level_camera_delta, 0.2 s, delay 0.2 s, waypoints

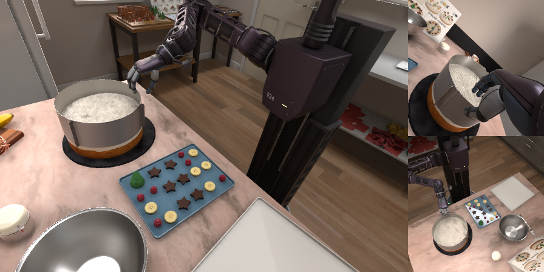R -160 364 611, -25 96 -13, -85 -29 -45, 30, tips 13 18 104, 18 61 105, 3 61 105, -10 61 102, -23 63 92. Base. Camera 527, 7 66 75, 99 -11 0

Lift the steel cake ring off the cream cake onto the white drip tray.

R494542496497500506500t500500500m500500500r500500500 B500500500
